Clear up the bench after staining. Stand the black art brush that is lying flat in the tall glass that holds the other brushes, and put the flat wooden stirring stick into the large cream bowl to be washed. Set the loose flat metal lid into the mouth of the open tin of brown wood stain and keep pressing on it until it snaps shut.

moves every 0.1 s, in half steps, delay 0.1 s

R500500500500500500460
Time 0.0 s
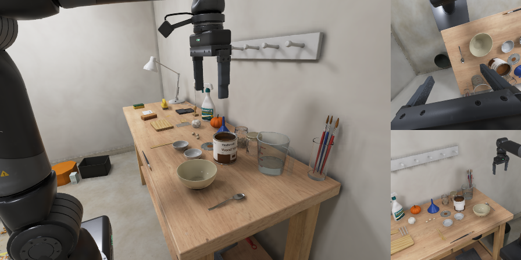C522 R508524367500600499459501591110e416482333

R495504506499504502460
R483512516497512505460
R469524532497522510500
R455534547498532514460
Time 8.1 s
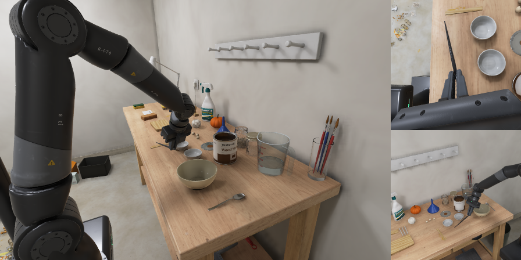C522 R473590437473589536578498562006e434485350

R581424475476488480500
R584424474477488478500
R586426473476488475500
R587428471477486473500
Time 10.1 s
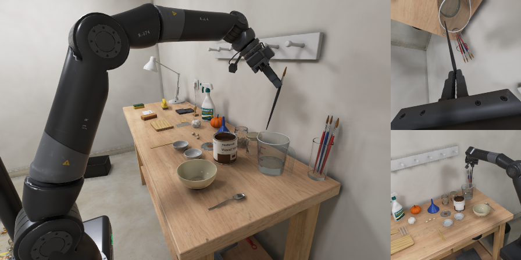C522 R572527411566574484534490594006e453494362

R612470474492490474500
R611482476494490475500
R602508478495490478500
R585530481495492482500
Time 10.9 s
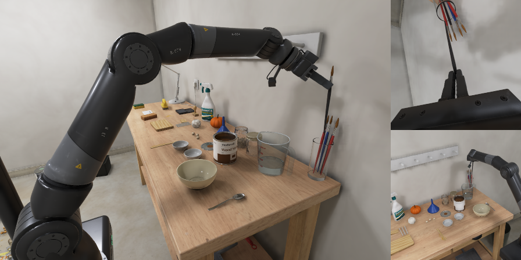C522 R602532406581557486523490597006e467502366

hold
R500500500
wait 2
R501520503
R502542505500502500500
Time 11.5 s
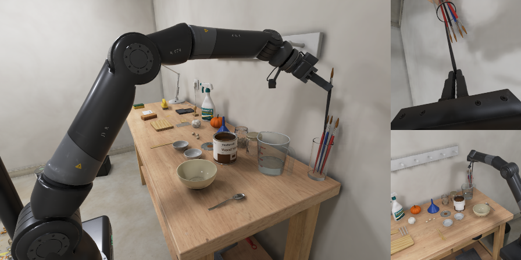C522 R602533406581557486523489597006e466502366

R503568508500504500500e506508510
R504580506500508500500
R505592504502510501500
R504592506502510501500
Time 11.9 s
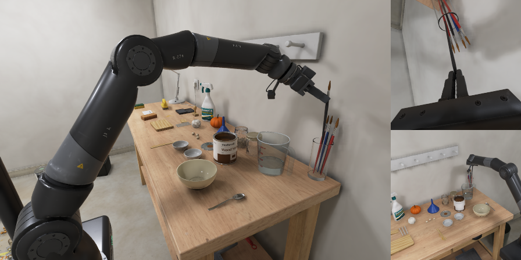C522 R603546407581557483527490596006e468504370

R503590504
R503586504500504500500
R504570502
R503554504500502500500
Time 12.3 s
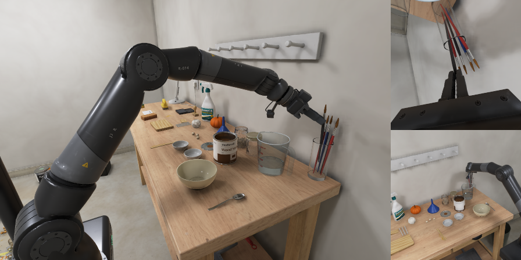C522 R603566408580557480531489594006e470508375

R502538501
R500530500500500500512
R500516500
R499506502
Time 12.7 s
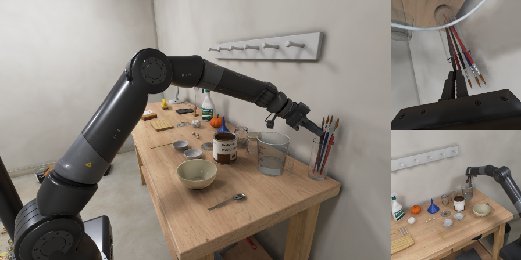C522 R604572408580557480532489594006e471510377

hold
hold
hold
hold
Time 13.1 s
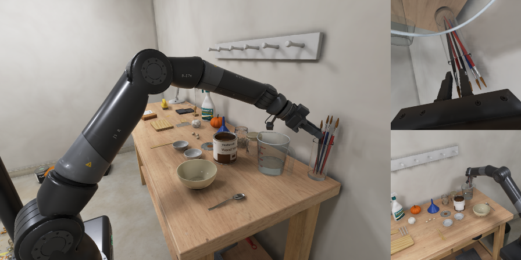C522 R604572408580557480532489594018e471510377

hold
R480496506
R456490512
R430476526501498503500
R416468535503494508514
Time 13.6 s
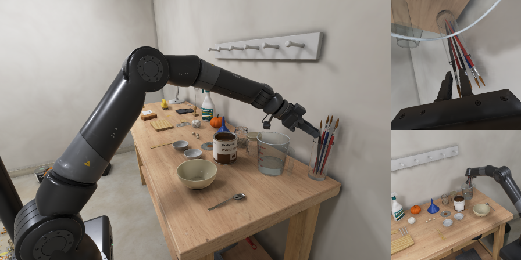C522 R598571409580557480532489594018e465506377

R405470550503490512500
R401484557502486519500
R399500562503482521500
R398508564505482522500
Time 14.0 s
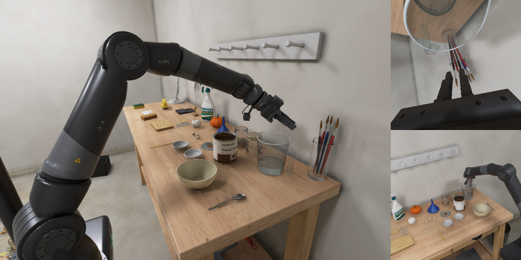C522 R578566419575565488525490596025e455498372

R399516567502482523500
R399518567502480523500
R400520565501480525500
R400522565501480525500
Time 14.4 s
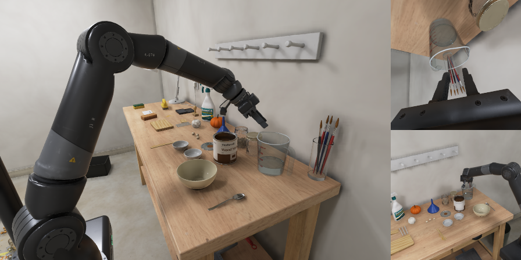C522 R557569432565576498513491599032e449494368

R400522565499480524500
R398520564499478524500e495496493
R397520566499478526500
R399520562497480525500
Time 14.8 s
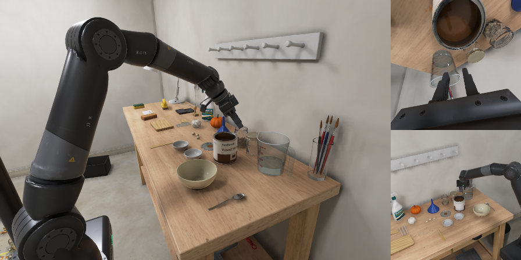C522 R536574445551586506499493600032e447493367

R398522564497480525500
R398522564495480524500
R399524562496480522500
R399526562494480522500
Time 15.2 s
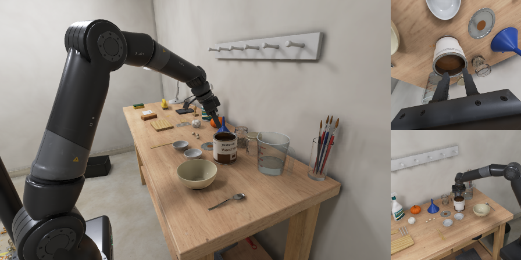C522 R515578458535593509486496599032e446494371

R400526560494482522500
R399526562495484520500
R400528560494484517500
R401530559494484517500
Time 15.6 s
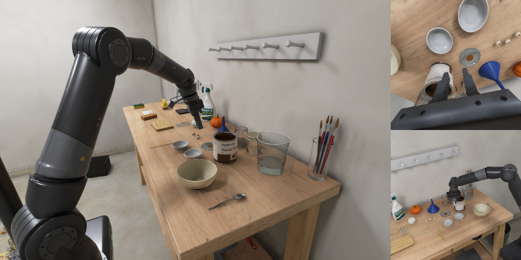C522 R492584471519598508473497596032e447497377

R401534559492486516500
R403534558493488514500
R402538559494488513500
R406540557495488511500
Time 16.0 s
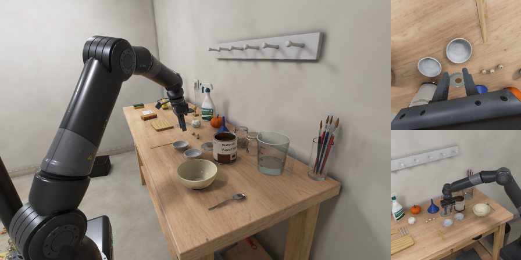C522 R474590481510599505465499594032e446503387

R407548555495490511500
R412554553496490509500
R422564547497492507500
R437568538497494507500
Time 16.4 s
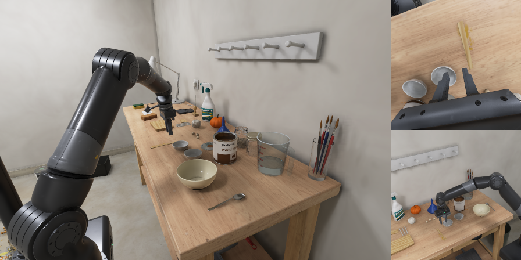C522 R455600492503600501458500591032e444511399

R461562526
R479548512499498502500e507524521
R494526504
hold
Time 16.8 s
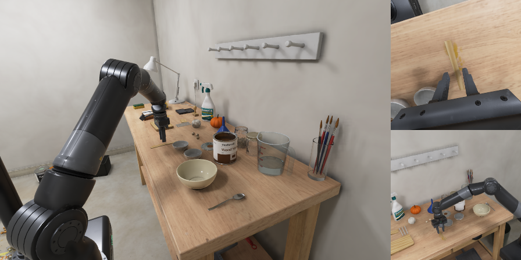C522 R448612497500600500456501590032e445516405

hold
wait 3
R501500498
hold
hold
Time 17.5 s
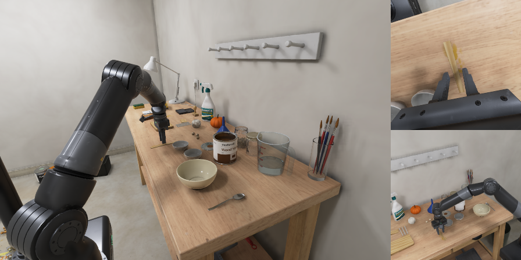C522 R448612497500600500456500590032e445516404

hold
R503508499
R505518498
R504524500
R502520501
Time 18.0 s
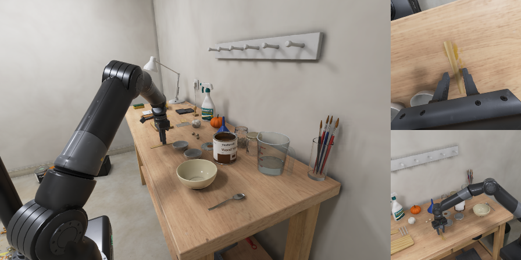C522 R449615496500600500456500590032e445517405

hold
hold
R500500500
R500500500500500500468
hold
